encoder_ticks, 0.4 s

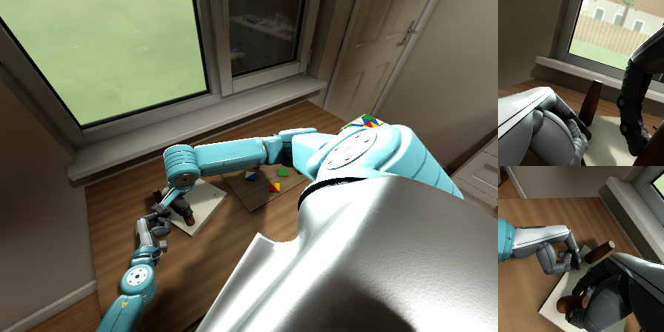R joints 42 48 -53 117 40 -87 58, 423 -219 864, -29 2 -96, 96 -5 -29, 18, tips 14 30 124, 21 63 125, 4 64 125. L joints 38 -6 -70 53 -68 -13 166, 499 -199 811, 13 -88 -46, -98 -6 -16, 0, tips 21 -44 80, 17 -49 124, 6 -43 74. Torso joints 327. Base. Head -57 47. Camera 103 -68 1383, 37 -58 -73, -84 -54 0
2524,2591,1450,3380,2503,1061,2703,18,14,30,124,21,63,125,4,64,125,2481,1982,1253,2649,1278,1895,3936,0,21,-44,80,17,-49,124,6,-43,74,327,0,0,2048,1394,2578

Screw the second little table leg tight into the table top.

2494,2489,1493,3363,2397,822,3147,5,15,32,123,21,62,125,4,64,125,2477,1979,1253,2633,1268,1899,3940,0,22,-45,81,17,-44,122,6,-43,74,326,0,0,2048,1394,2578
